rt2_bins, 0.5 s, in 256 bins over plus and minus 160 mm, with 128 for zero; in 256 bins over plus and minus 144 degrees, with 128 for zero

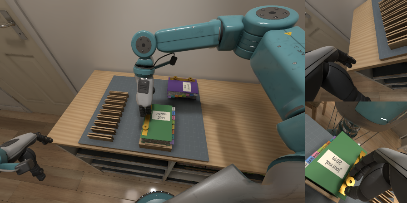R 447 -129 131, 21 -15 -97, -80 55 -26, 24, tips 15 27 125, 24 66 126, 6 67 125. L 411 237 101, -8 0 -100, -100 0 8, 96, tips 15 12 123, 21 -106 124, 4 -106 125. Base. Head -23 50. Camera 177 -30 507, 59 -25 -77, -39 -92 0

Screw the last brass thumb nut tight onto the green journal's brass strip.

0 129 128 122 133 137 180 192 128 128 128 128 128 128 128 128 128 128 128 128 128 128 128 0 128 128 128 128 128 128 128 128 128 128 128 128 128 128
